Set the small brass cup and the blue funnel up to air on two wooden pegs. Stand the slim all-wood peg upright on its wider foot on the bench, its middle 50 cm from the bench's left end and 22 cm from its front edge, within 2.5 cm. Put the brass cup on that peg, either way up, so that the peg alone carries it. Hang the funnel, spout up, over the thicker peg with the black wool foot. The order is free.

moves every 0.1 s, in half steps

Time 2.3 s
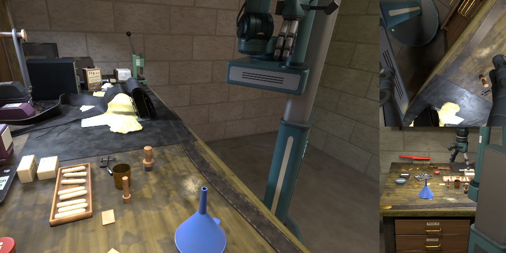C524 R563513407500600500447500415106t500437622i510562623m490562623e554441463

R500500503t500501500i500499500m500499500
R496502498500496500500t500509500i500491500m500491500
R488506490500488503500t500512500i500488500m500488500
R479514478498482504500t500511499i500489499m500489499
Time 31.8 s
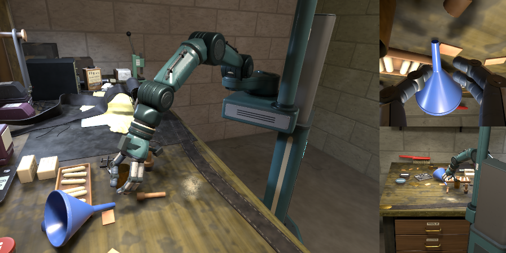C524 R460588361464584460575500434023t500481622i510518623m490518623e513514427

R451516472490506507500
R467514482494502505500
R483508494
hold
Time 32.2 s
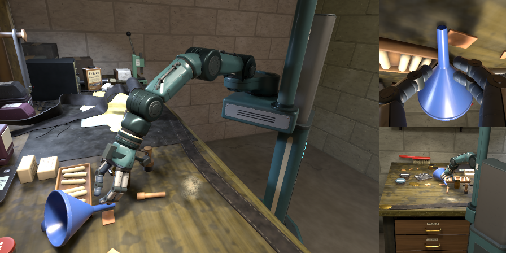C524 R453591357462582458574500432023t500481622i510518623m490518623e510525424

R503498503
hold
R503500503
R500508500
R499518499
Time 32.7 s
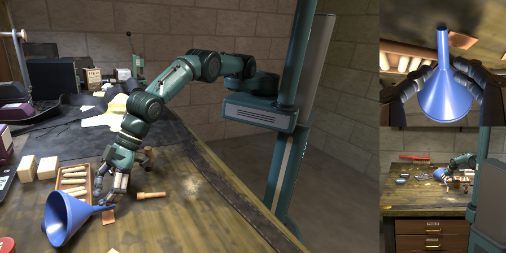C524 R453592357461582458574500432023t500481622i510518623m490518623e510526424

R499522499
R500522500
R503518503
R504512504
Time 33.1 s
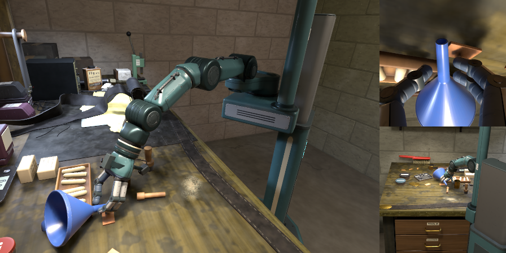C524 R452597356461582458574500432023t500481622i510518623m490518623e510531422

R504504504
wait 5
R504498504
hold
hold
R504498504t500503500i500496500m500497500
Rt500504500m500496500
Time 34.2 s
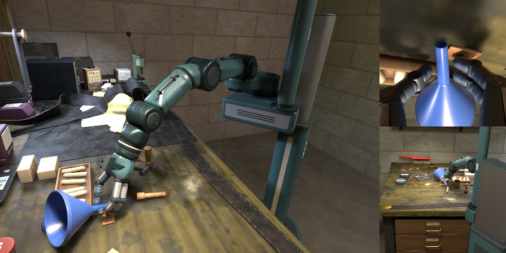C524 R453597356461582458574500432022t500481622i510518623m490518623e510532422

Ri500496500
Rt500504500i500496500m500496500
Rt500504500i500496500m500496500
Rt500504500i500496500m500496500
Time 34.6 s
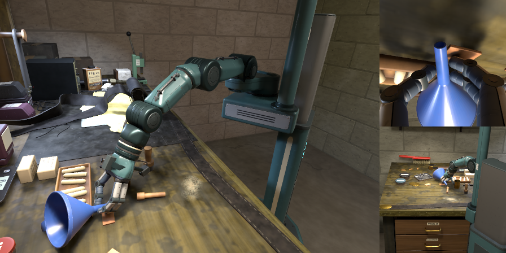C524 R453597356461582458574500432014t500485622i510513623m490514623e510532422

Rt500500501i500499500m500499500
Rt500505498i500496499m500496499
Rt500510495i500493497m500492497
Rt500514494i500490496m500490496
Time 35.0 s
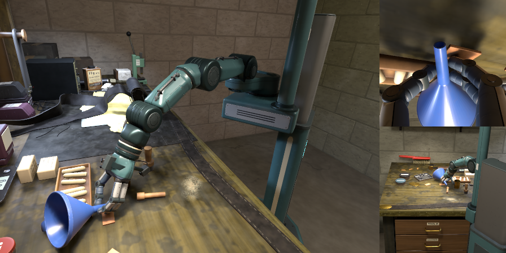C524 R453597356461582458574500432012t500487622i510512623m490513623e510532422

hold
Ri500489496m500489496
R504496504
R504488504
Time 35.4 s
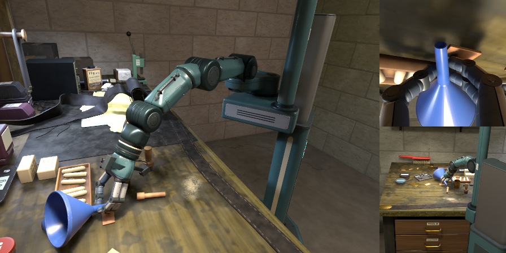C524 R453597356461582458574500432011t500487622i510512623m490513623e510532422

R505480506
R508470506
R510462507
R512458510
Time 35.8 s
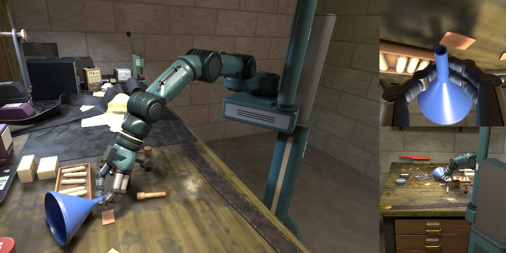C524 R454591357461582458574500432010t500487622i510512623m490512623e511526423

R514458512
R515464510
R514470509
R510482507
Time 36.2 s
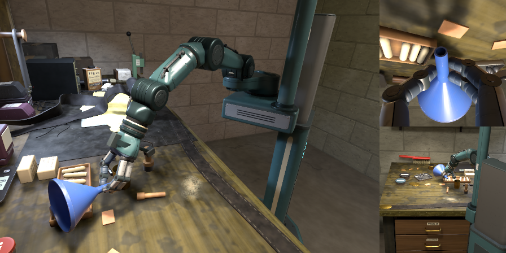C524 R456584358461582458574500432010t500487622i510512623m490512623e512518426

hold
hold
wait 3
R501498501
hold
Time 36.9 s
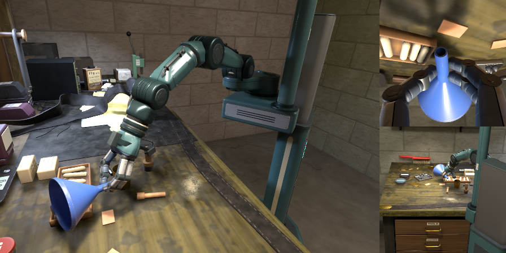C524 R456583358461582458574500432010t500487622i510512623m490512623e512517426

hold
hold
R507492507504498502500
R511484512510494502500
R518472519517488503500
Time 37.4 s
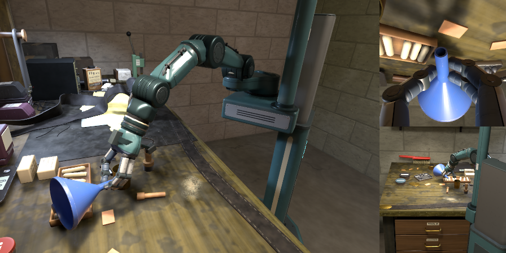C524 R457582359462583460575503434010t500487622i510512623m490512623e513516426

R522466526521484505500
R523460530527480505500
R526458531530478505500
R527460532531478507500
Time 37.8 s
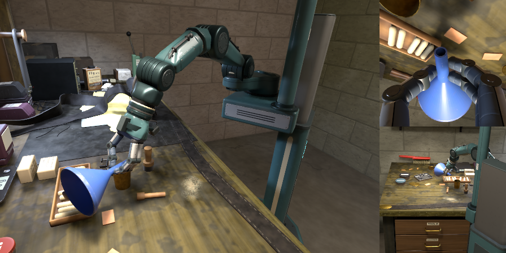C524 R462574365464588471583516447010t500487622i510511623m490512623e516509427

R524462532531478507500
R523462530530478505500
R523464530530478505500
R523466530531478507500
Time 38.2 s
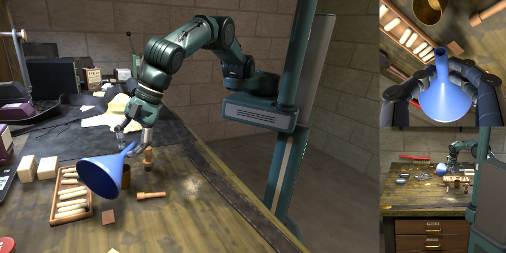C524 R467567371464592485589530467010t500487622i510511623m490512623e519504428

R522468529531478507500
R520470528530478505500
R519472529530478505500
R519474529531478507500
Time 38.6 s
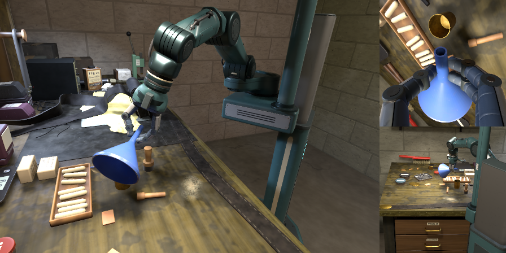C524 R471560377461592499592538489010t500487622i510511623m490512623e523501427

R516476529531478507500
R515476527528478507500
R513478529528478507500
R513482529531480507500
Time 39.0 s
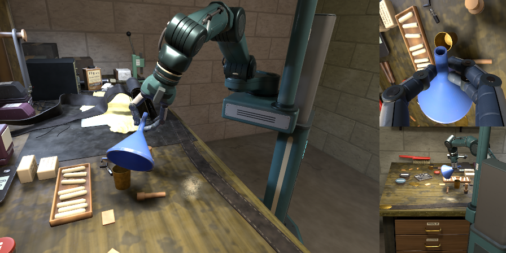C524 R474555382456589512590542514010t500487622i510511623m490512623e526498427

R513484529531480507500
R512486527531478507500
R509488530530478505500
R509488530530478505500
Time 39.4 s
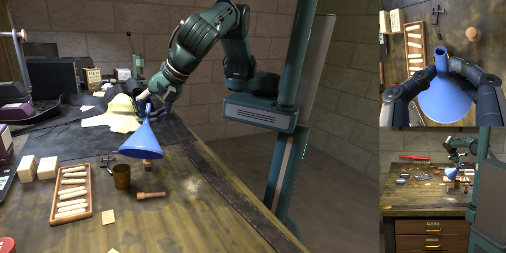C524 R476552388450583525584540537010t500487622i510511623m490512623e529496427

R508490529530478505500
R506492527531478507500
R505494528531478507500
R502498528530478505500
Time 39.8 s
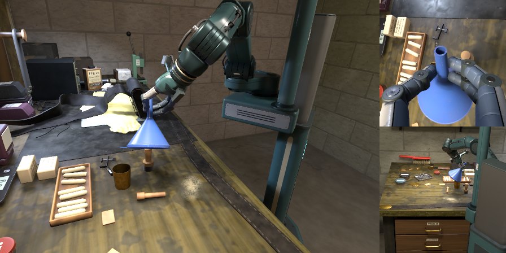C524 R477550394442574533574532559010t500487622i510511623m490512623e532495428

R501500527528478507500
R496502525528478507500
R494504522531478507500
R492508521531478507500
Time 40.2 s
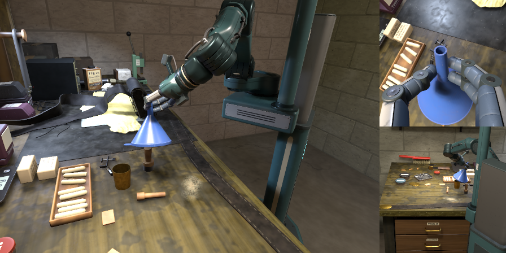C524 R476551399433563538562520576010t500487622i510512623m490512623e533494429

R492510518530480505500
R492510515527480505500
R494508511524482505500
R494506508518486505500
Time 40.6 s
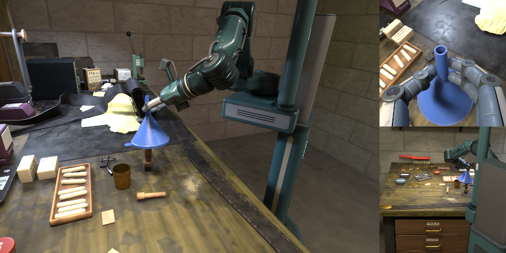C524 R474553402425553540549505587010t500487622i510512623m490512623e533495428

R496504507513490502500
R498502504507494502500
hold
hold
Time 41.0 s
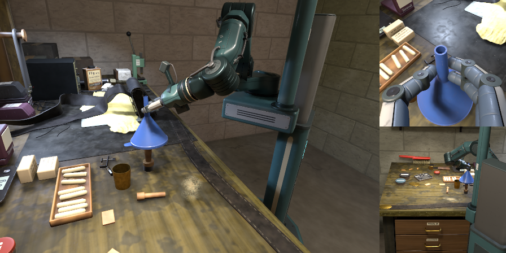C524 R473553402422549539545500589010t500487622i510512623m490512623e533495428

hold
hold
hold
R500500503
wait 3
R500514503
R500530503500500503500
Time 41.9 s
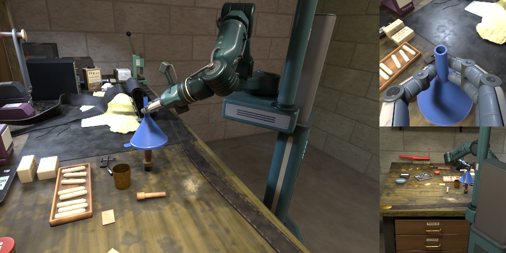C524 R473555402422549539545500589010t500487622i510512623m490512623e533496427

R501546504501500504500
R503554503503500506500
R501558501501500504500
R501558501501500504500
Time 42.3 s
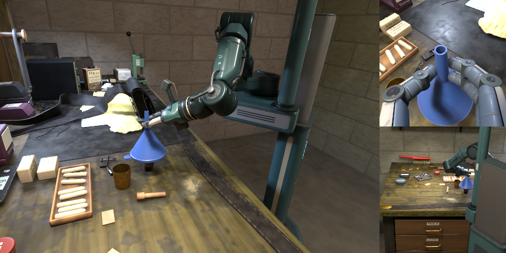C524 R473566402421546540545501589010t500487622i510512623m490512623e532502423

R501552504
R500542503
R500530503
R501520501
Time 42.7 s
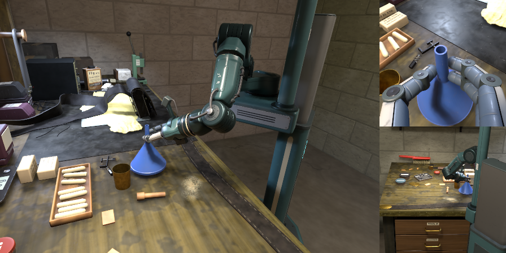C524 R473575402420544540545501589010t500487622i510512623m490512623e531509419

hold
R501502501
R500502503500500500500
hold
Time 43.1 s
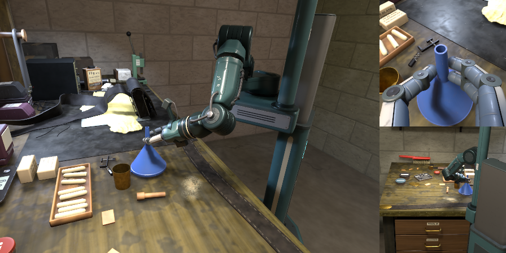C524 R473576402420544540545501589010t500487622i510512623m490512623e531510418

R500500503
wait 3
Rt500511495i500491496m500493497
Rt500505498i500496498m500497499
Rt500499500i500501500m500501500
Rt500498500i500502500m500502500
Rt500497500i500503500m500503500
Rt500496500i500504500m500504500
Rt500495500i500506500m500505500
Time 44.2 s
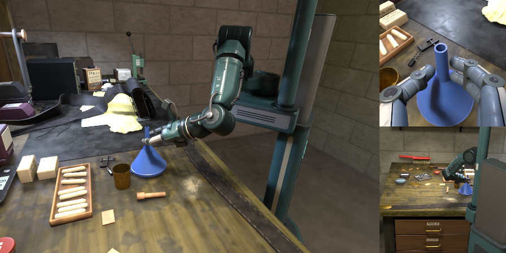C524 R473576402420544540545501589017t500483622i510515623m490515623e531510418

hold
Ri500503500
R501498501
hold
Rm500501500
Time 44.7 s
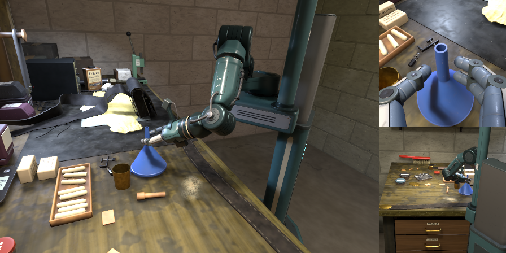C524 R473576402420544540545501589025t500480622i510520623m490520623e531510418

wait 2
R504498502
R508496500
R516492496
R520488495499500501500
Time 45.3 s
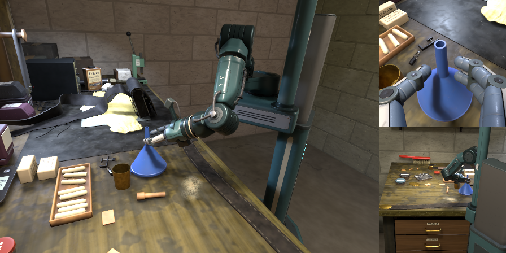C524 R476575401420544540545501589025t500480622i510520623m490520623e532509418

R523486492493502501500
R524486491487506501500
R524486491482508501500
R524486491474510502500
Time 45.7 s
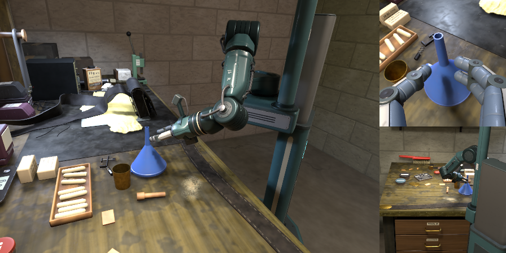C524 R481573398421548539549511587025t500480622i510520623m490520623e535506418

R522486491469514502500
R520488489465516500500
R520492486465518500500
R517496484465520500500
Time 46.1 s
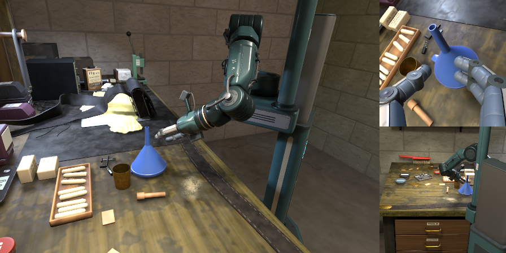C524 R485571395425556535559532574025t500480622i510520623m490520623e537503420

R512500481465520500500
R509504480466520499500
R505508482466520499500
R501510483467520500500
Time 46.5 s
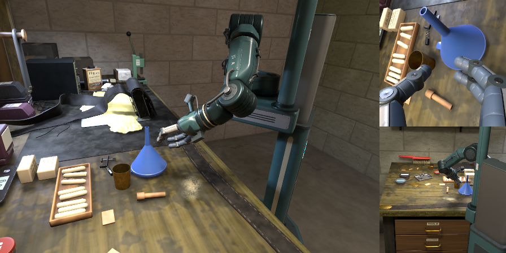C524 R487572390430564531568549554025t500480622i510520623m490520623e537503420

R498510483467522500500
R498512483468522498500
R498512483468522498500
R496512484469524496500
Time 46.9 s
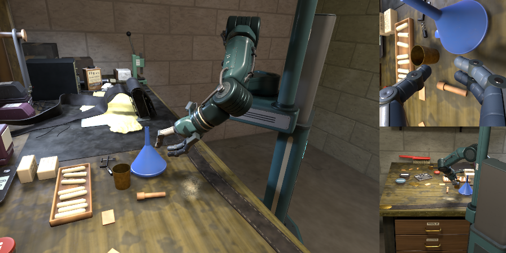C524 R486575386435571526576558529025t500480622i510520623m490520623e536504420

R498510486469524496500
R498510486469524496500
R496512487469526496500
R496512487472526496500
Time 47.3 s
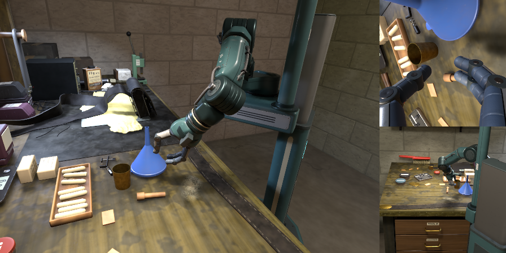C524 R486578382441578521580560501025t500480622i510520623m490520623e534505420

R499512487473526495500
R499512487472526493500
R498510489472528493500
R496510490473528495500
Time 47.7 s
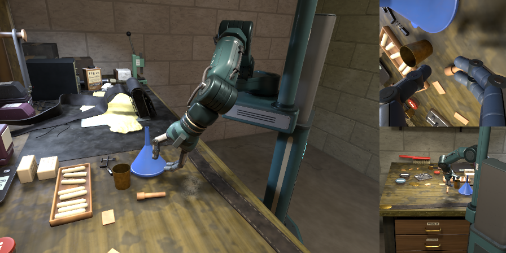C524 R485581379448584516579554473025t500480622i510520623m490520623e531507420

R497512491475528494500
R497512491475528494500
R497512491475530494500
R499512490475530491500
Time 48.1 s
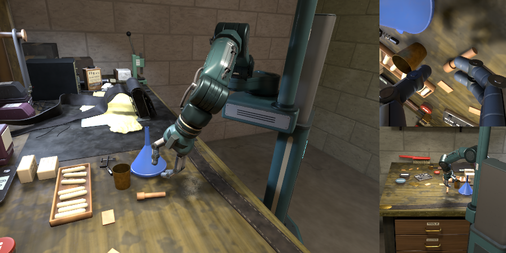C524 R485584376455589510573543447025t500480622i510520623m490520623e529508420

R497512491476530489500
R497510491478530491500
R499512493478532491500
R497512494479532489500
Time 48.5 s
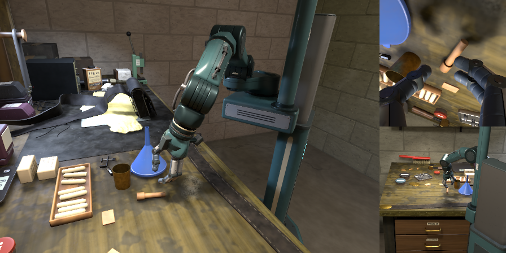C524 R484587374463593505560528425025t500480622i510520623m490520623e527510420

R497510494479532489500
R499510496481532488500
R499512496482532490500
R497512494482532490500
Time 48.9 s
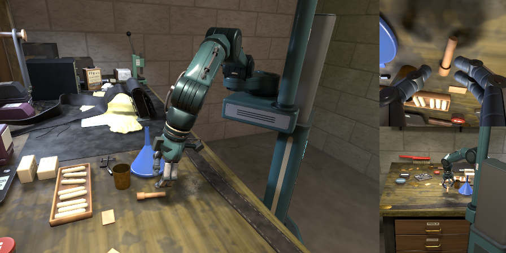C524 R484589372471596500542512410026t500480622i510520623m490520623e524511421

R499510496483530488500
R497506497486526488500
R499504499489520491500
R500504500492514494500
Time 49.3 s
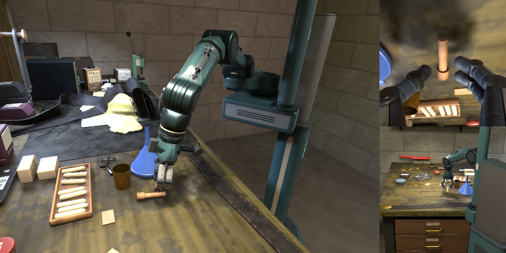C524 R483591371477597495525501403026t500480622i510520623m490520623e522513421

R500502503497508497500
hold
hold
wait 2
R503510503
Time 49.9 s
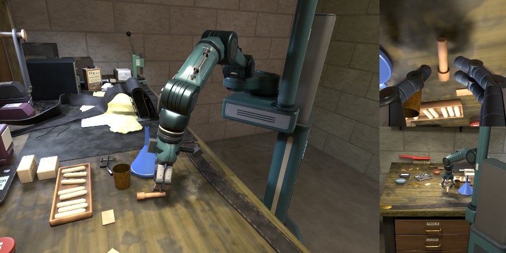C524 R483591371478597495523500403026t500480622i510520623m490520623e521513421

R503524503
R503530503
R501528504
R501520504
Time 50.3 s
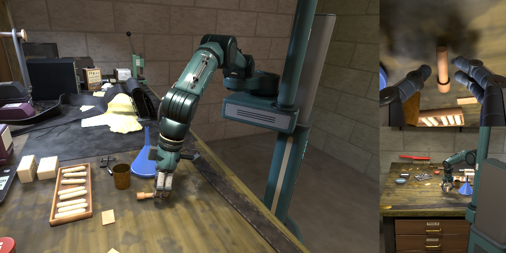C524 R483597371478597495523500403026t500480622i510520623m490520623e521516420

R501514504
R501508501
hold
hold
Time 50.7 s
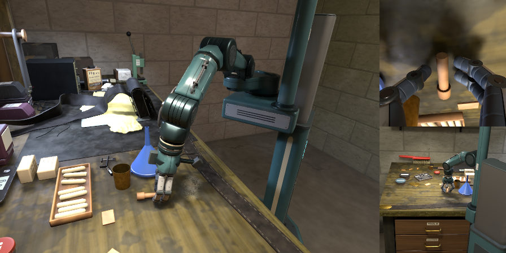C524 R483599371478597495523500403025t500480622i510519623m490520623e521517420

hold
Rt500504500i500496500m500496500
hold
Rt500504500m500496500
Rt500504500i500496500m500496500
Rt500504500i500496500m500496500
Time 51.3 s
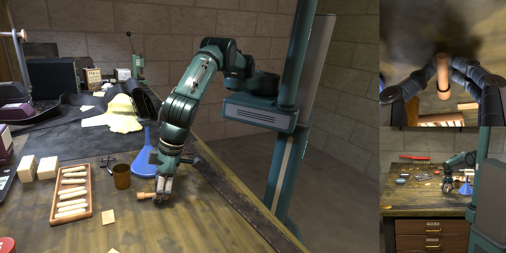C524 R483599371478597495523500403017t500484622i510516623m490516623e521517420

Rt500504500i500496500m500496500
Rt500504500i500496500m500495500
Rt500504500i500496500
Rt500499500i500496500m500501500
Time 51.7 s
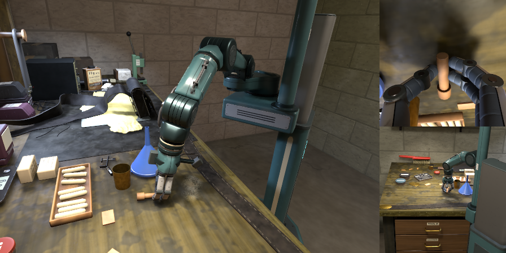C524 R483599371478597495523500403010t500488622i510513623m490512623e521517420

Rt500504498i500497499m500497499
Rt500510496i500494498m500493497
Rt500514494i500491497m500489496
Ri500491496
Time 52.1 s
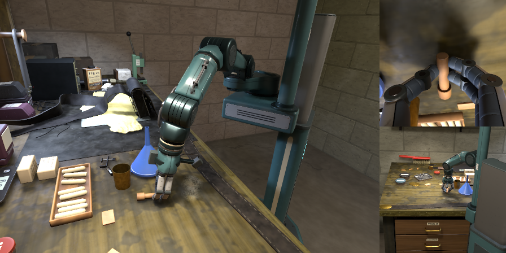C524 R483599371478597495523500403008t500489622i510512623m490511623e521517420

Ri500490496m500489496
R501498504
R501496504
R501492504500498503500
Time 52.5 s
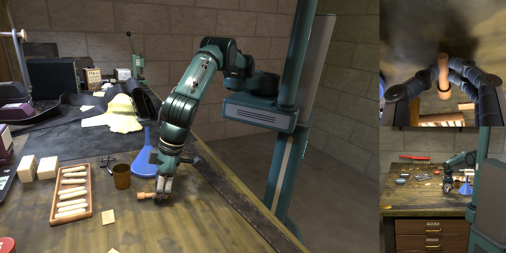C524 R483599371478597495523500403007t500489622i510512623m490511623e521517420

R501488504501492504500
R503486506507486507500
R503486506512480510500
R504486504515474513500
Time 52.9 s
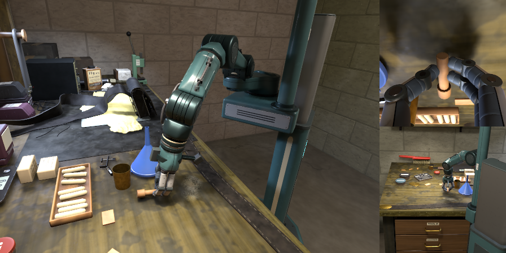C524 R483597372474596498532507406007t500489622i510512623m490511623e522515420

R504486504517472515500
R505486506519470515500
R504486507519470515500
R504486507521470513500
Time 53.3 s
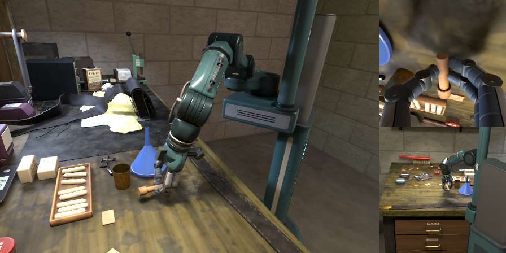C524 R484594372464593504550523417007t500489622i510512623m490511623e525514418

R504488507521470513500
R504488504522470512500
R503488506524472513500
R503490506525472512500
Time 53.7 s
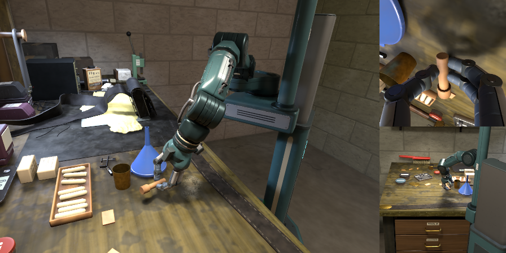C524 R484591373454588510564541435007t500489622i510512623m490511623e529514416

R505490506525474512500
R504490507527474511500
R504490507527474511500
R503490506528474509500
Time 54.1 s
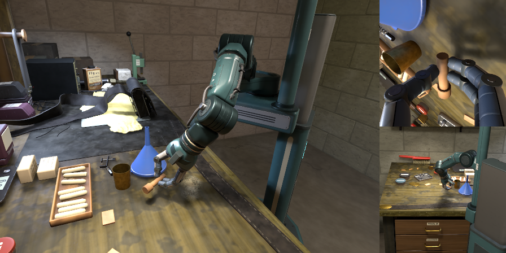C524 R485589374445582516571557458007t500489622i510512623m490511623e532515414

R504490507528474509500
R504490507529476508500
R504492507529476508500
R504492507529478508500
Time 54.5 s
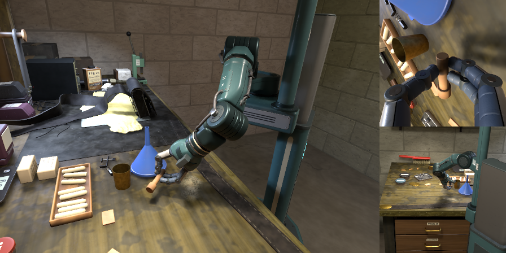C524 R485587375437574522573567486007t500489622i510512623m490511623e535516411

R503492509531478507500
R504494507531478507500
R505494509531480507500
R504494510532480505500
